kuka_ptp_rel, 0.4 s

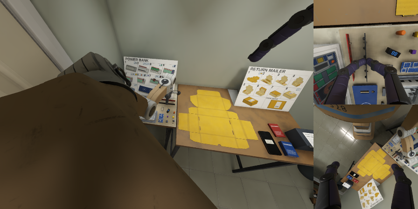R joints 162 -20 -132 58 15 95 156, 278 58 600, 0 0 -100, 0 100 0, 126, tips 0 -74 146, 0 74 147. L joints 21 11 26 69 4 -92 20, 384 480 24, 0 0 -100, -62 -78 0, 0, tips 0 8 146, 0 -6 146. Torso joints 674. Base. Head 60 52. Camera 52 68 684, 30 53 -80, 87 -50 0

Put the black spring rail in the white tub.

R: PTP_REL {A1 0.08, A2 0.03, A3 0.05, A4 0.09, A5 0.00, A6 -0.03, A7 0.03}
L: PTP_REL {A1 -3.86, A2 -0.94, A3 1.38, A4 12.54, A5 0.15, A6 -8.74, A7 -1.05}
